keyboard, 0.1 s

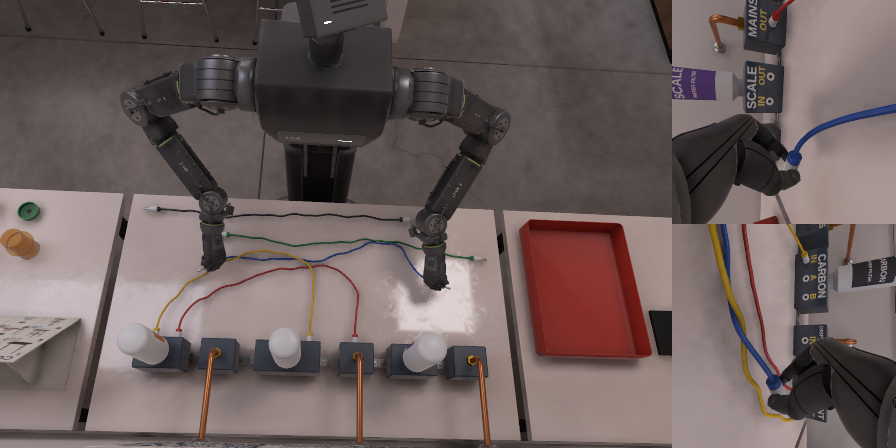R -287 1327 433, -52 79 -34, 55 0 -83, 5, tips 13 27 105, 14 50 106, 6 37 53, -8 34 48, -18 35 43. L 377 1321 388, 57 78 -25, 40 0 92, 5, tips 13 -27 104, 14 -51 106, 6 -38 52, -9 -35 47, -18 -35 43. Base. Camera 1381, 5 92 39, 100 -6 0

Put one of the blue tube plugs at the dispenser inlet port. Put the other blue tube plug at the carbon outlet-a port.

R> d4 r2 s7 q3 x5 middle 0 1 -1 ring 0 1 -1 L> a24 r1 s3 e4 x5
